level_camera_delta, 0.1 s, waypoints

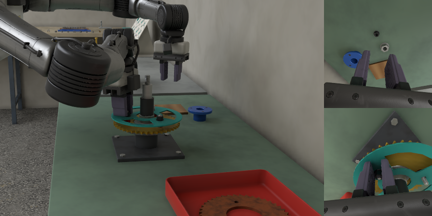R -94 311 1094, 6 100 -3, 45 0 89, 16. L 33 256 1287, 0 100 0, -95 0 32, 30. Base. Camera 418, 1 27 96, 100 -3 0

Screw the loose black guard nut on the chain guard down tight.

R499500500501501500507 L500500501501498500500 B500500500
